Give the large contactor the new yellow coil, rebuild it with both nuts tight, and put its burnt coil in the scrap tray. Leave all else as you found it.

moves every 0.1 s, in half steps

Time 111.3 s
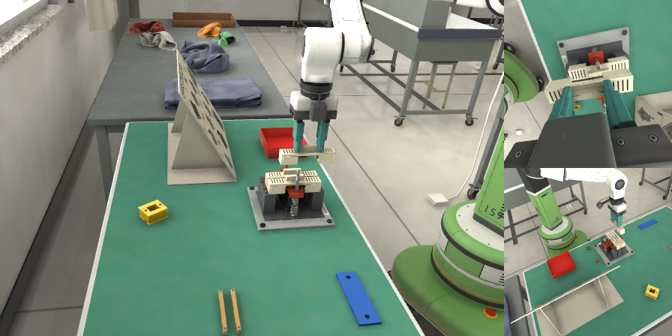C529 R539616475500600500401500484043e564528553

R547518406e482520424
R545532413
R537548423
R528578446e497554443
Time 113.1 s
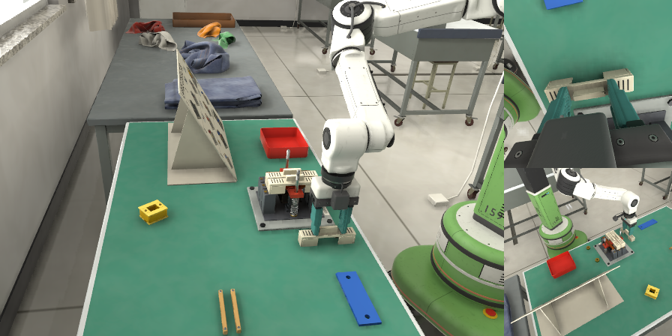C529 R551655452500600500401500484054e563555527

R500476502
R499454502
R496438507
R495434512500500500500
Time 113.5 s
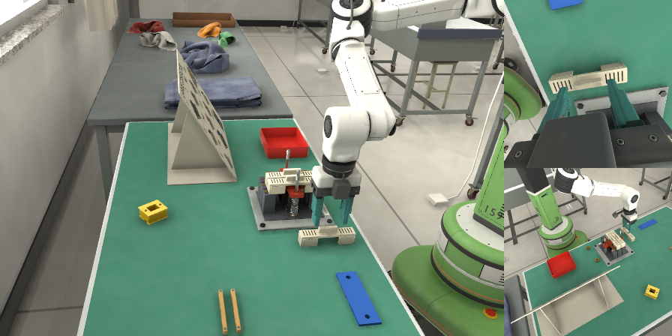C529 R551647453500600500401500484054e562550530

R489432521e493448532
R483432531
R474436545
R467444559
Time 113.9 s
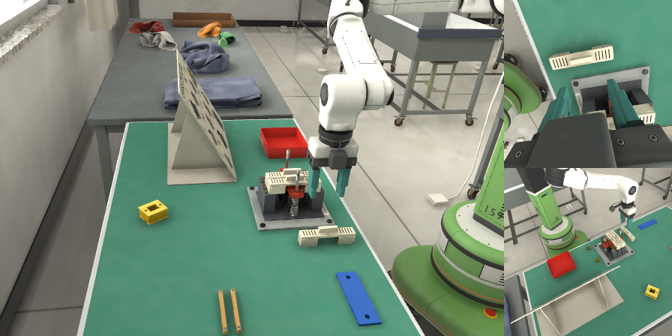C529 R547632459500600500401500484054e561540538

R460454571e506462560
R455462579e512460565
R456470581
R455480579
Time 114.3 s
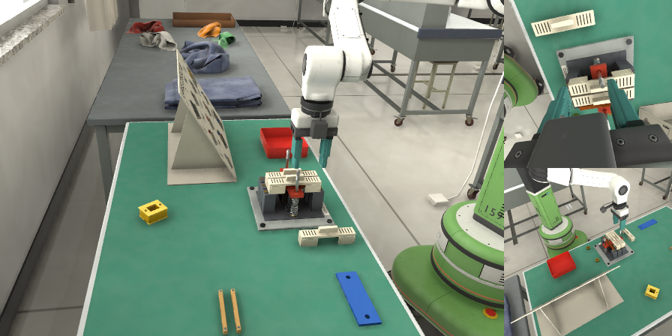C529 R538624476500600500401500484054e564532551

R464508566
R472528548
R484548527e504526509
R493554512e499530494
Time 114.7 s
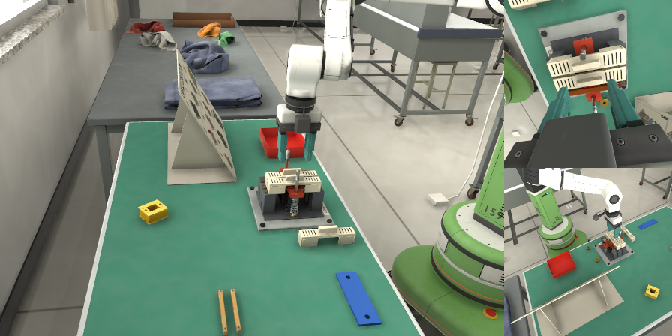C529 R532629486500600500401500484054e566535557

R499550504e498528490
R500536500
R500518500
hold
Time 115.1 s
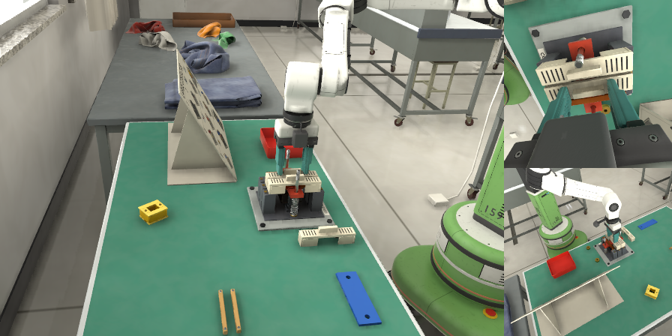C529 R531637487500600500401500484054e565540556

hold
R500500500500500500460
R500500500500500500460
R500498500500500500460
R502498500500500500460
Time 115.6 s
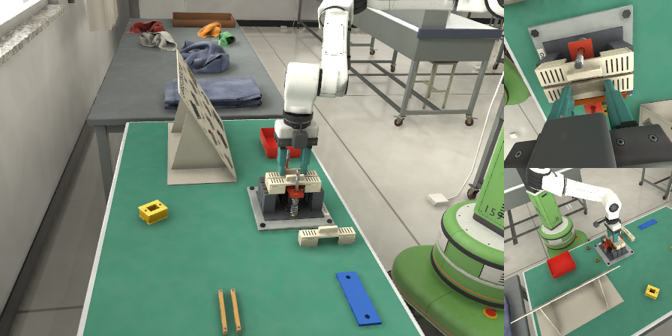C529 R531637487500600500401500484044e565540556

R500498500500500500490
R500500500500500500490
R500500500500500500490
hold
hold
R500498500
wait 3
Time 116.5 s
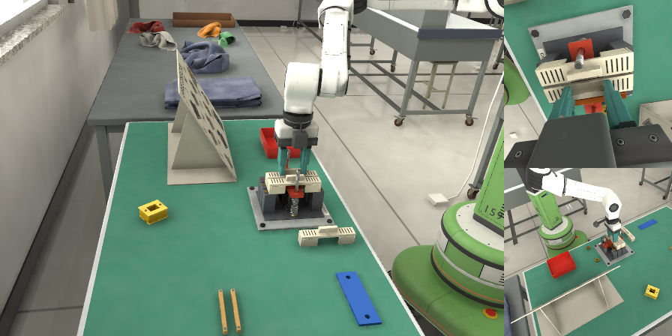C529 R531637487500600500401500484043e565540556

R500476500
R502454500
R502440500
R504436493
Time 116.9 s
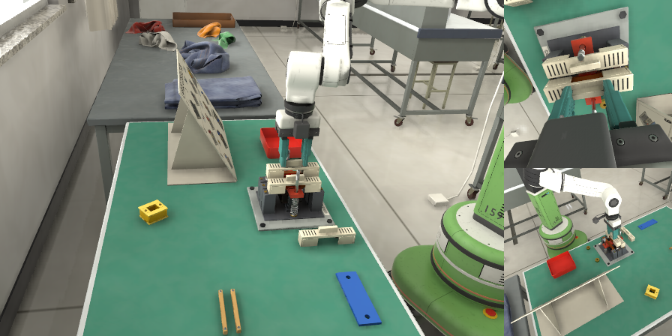C529 R531629487500600500401500484043e566535558

R510434481e500456498
R517438467e494458485
R526458444e490474465
R535486424e486494450
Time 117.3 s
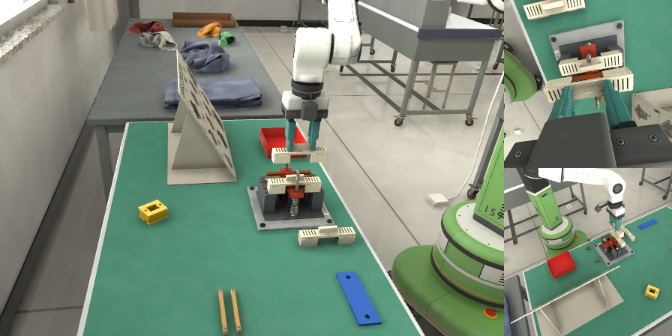C529 R535617480500600500401500484043e565527554

R544514411500500500500e483520436
R545526407e484524424
R547542404
R545546407
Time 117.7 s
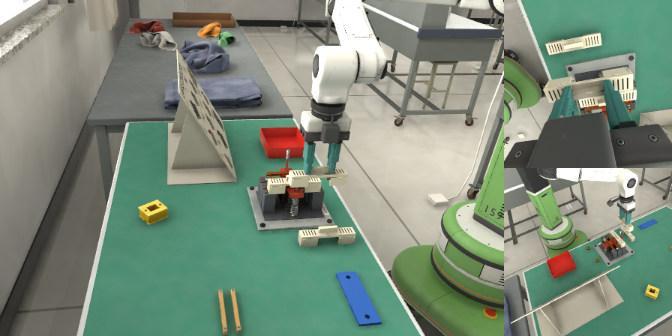C529 R544623460500600500401500485043e561533538

R543552414
R537568423e503550425
R524586447e507558437
R512596472e511562460
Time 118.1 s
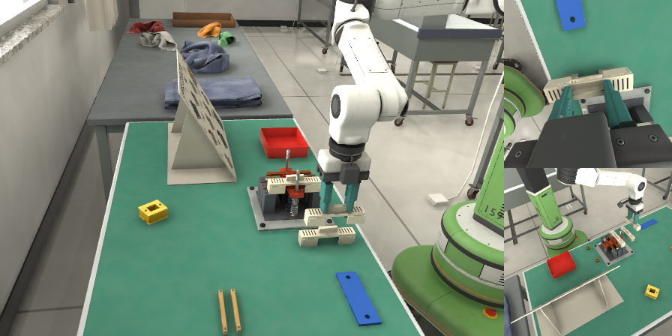C529 R552637444500600501401500484043e561544522

R504590491e513560476
R502572500e511548485
R500546502e507526494
R499528502498500500514
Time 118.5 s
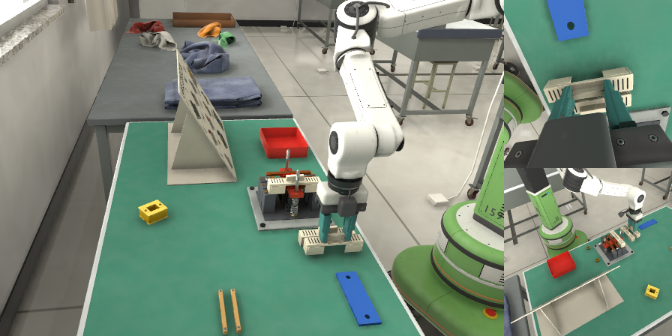C529 R553653443500600500401500484043e564554518

R498512500500500500511
hold
hold
hold
